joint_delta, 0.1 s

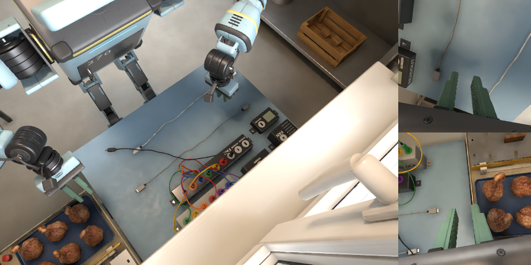R joints 148 80 -111 134 71 -68 52, 475 -335 196, 57 6 -82, 10 -99 0, 22. L joints 143 42 -121 119 92 -76 -9, 456 225 106, 7 15 -99, -99 -14 -9, 22. Torso joints 375. Base. Camera 780 -191 991, -28 27 -92, 64 77 3

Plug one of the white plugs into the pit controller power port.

R501500501500501499500500 L504480456560463379522500 B500500500
